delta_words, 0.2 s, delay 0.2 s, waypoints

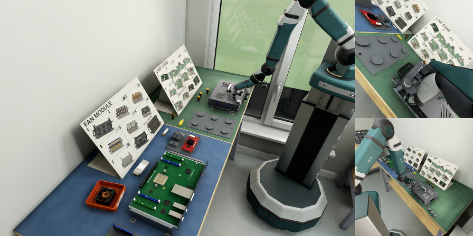R 368 764 1152, 0 100 0, -97 -1 25, 19, tips 15 23 124, 15 71 126, 6 43 73. Base. Camera 832, 0 62 79, 100 0 0

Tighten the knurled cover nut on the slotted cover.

R left 25 near 10 tipaway 1 ccw 3 tipright 1 close 1t500500500i500499499m500500500 B500500500
